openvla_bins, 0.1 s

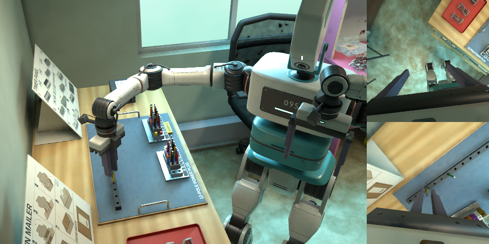R -253 168 1380, -2 81 58, 49 -50 72, 22. L 356 111 1099, -2 81 58, -86 -31 40, 128. Base. Camera 1035, 2 -81 -58

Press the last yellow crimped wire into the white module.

128 128 128 128 128 128 1 128 128 128 128 128 128 255 128 128 128
